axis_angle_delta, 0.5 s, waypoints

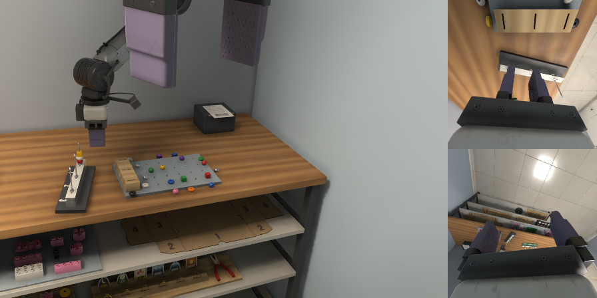R 632 -125 528, 0 0 -100, 0 -100 0, 94. L -10 229 124, 0 0 -100, 79 -62 0, 28. Base. Camera 855 -385 610, -54 73 -43, 78 62 8

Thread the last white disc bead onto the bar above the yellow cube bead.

right position: 0.0 0.0 0.0
left position: 12.7 6.0 -6.2; rotation: -0.05 0.00 1.00 7.5
base: 0.0 0.0 0.0
